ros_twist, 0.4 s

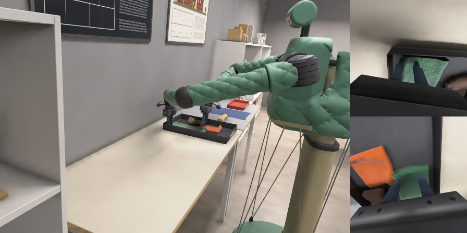R 549 -206 92, 7 -2 -100, 16 99 0, 45. L 788 -195 40, -7 -9 -99, -28 -95 11, 26. Base. Camera 324 1551 618, 23 -93 -28, -96 -26 8

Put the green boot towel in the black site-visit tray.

right_twist: {linear: {x: 0.000, y: 0.000, z: 0.000}, angular: {x: 0.00, y: 0.00, z: 0.00}}
right_gripper: {position: 0.045}
left_twist: {linear: {x: -0.002, y: -0.007, z: 0.033}, angular: {x: 0.04, y: -0.01, z: 0.00}}
left_gripper: {position: 0.026}
cmd_vel: {linear: {x: 0.000, y: 0.000}, angular: {z: 0.000}}
